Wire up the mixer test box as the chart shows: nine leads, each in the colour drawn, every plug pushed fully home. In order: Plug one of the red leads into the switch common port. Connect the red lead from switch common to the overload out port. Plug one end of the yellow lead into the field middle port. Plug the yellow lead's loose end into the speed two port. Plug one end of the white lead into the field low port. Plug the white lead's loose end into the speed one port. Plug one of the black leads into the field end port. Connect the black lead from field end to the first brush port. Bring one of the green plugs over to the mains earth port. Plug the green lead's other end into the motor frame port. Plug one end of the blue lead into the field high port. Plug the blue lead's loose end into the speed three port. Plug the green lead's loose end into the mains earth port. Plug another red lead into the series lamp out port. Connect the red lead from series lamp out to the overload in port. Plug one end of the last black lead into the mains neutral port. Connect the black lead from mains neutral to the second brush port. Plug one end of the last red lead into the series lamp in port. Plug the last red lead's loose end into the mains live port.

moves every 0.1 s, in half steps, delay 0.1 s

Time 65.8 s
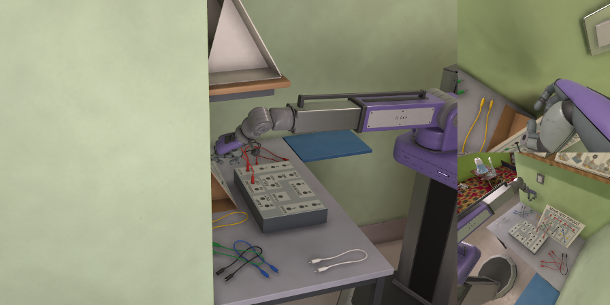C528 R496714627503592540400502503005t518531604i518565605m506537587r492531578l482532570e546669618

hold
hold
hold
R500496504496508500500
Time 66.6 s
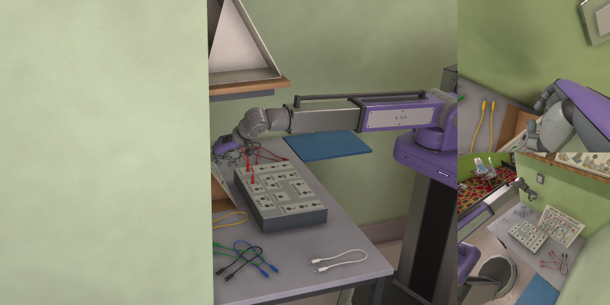C528 R493722627509596526403502525005t518531604i518565605m506537587r492531578l482532570e541672619

R475606511475544507500
R476614514477542510500
R477618512477542510500
R479616510479540512500
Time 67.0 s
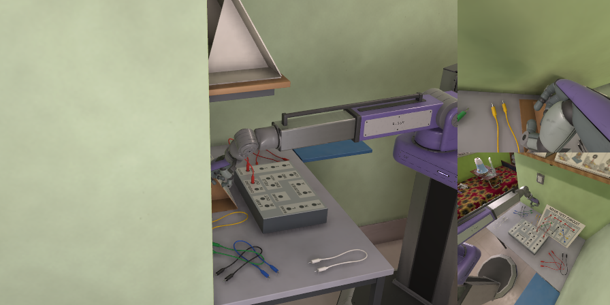C528 R488747629508599506415503552005t518531604i518565605m506537587r492531578l482532570e534691621

R479616510480540514500
R483606510482540516500
R485596508482536514500
R491576507487528513500
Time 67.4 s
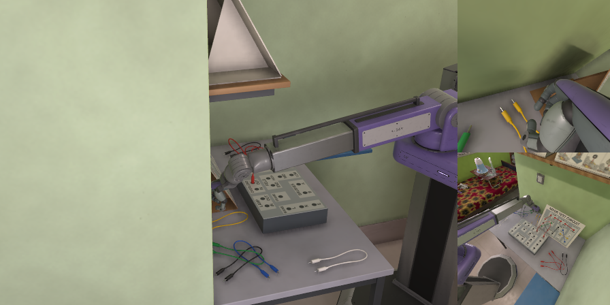C528 R484766630499600494430504571005t518531604i518565605m506537587r492531578l482532570e531711622

R496556504491520509500
R500530502
hold
hold
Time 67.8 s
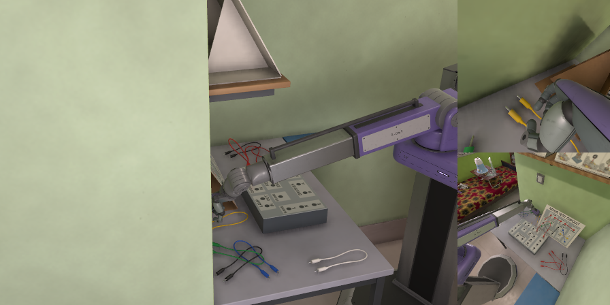C528 R483774630494599490436504577005t518531604i518565605m506537587r492531578l482532570e530718623

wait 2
R494510497500502500500
R489522493
R483534490500504500500
R481536490
